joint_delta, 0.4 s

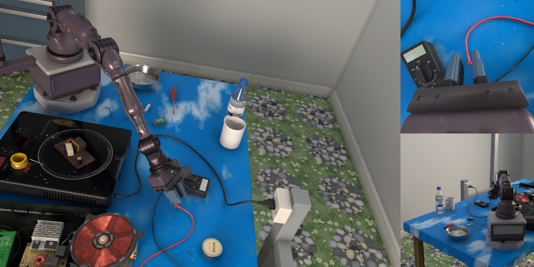R joints 5 78 2 49 -141 -20 123, 663 -3 772, 61 20 -77, 32 -95 0, 18. Camera 1134 -547 1644, -48 59 -65, 67 73 17

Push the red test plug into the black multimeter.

R486561477426508489520500
